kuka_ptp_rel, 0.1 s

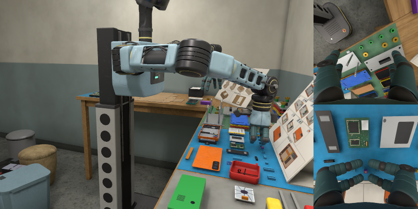R joints 94 25 -110 75 98 -73 -41, 547 -127 16, 0 0 -100, 1 100 0, 9, tips 19 -13 109, 19 12 109, -19 12 109, -19 -12 109. L joints 33 107 -27 130 106 -86 -89, 331 370 154, 0 0 -100, 50 87 0, 112, tips 19 66 131, 19 -66 131, -19 -66 131, -19 66 131. Torso joints 628. Base. Camera 438 -938 321, -32 92 -21, 94 33 1

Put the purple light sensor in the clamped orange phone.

R: PTP_REL {A1 -0.38, A2 -0.10, A3 -0.03, A4 -0.26, A5 -0.20, A6 0.25, A7 -0.08}
R: GRIP(8.3)
